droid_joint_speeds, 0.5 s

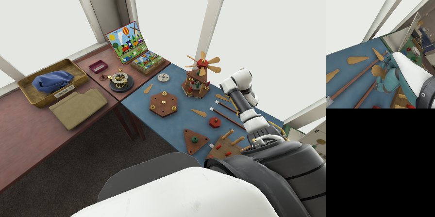R joints 8 44 79 12 -109 115, 307 -615 114, -1 3 -100, -62 -78 -2, 18, tips 16 24 107, 17 68 108, 6 46 63, -10 43 55, -22 42 50. Torso joints 442. Base. Camera 58 -29 732, 52 -18 -83, -32 -95 0

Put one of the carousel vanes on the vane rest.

[0.28, -0.09, -0.87, 0.01, 0.23, 0.49, 0.97, 0.000, 0.000, 0.000, 0.000, 0.000, 0.000, 0.000, 0.000, 0.000, 0.000, 0.000, 0.000, 0.000, 0.000, 0.000, 0.000, 0.000, 0.000, 0.000]
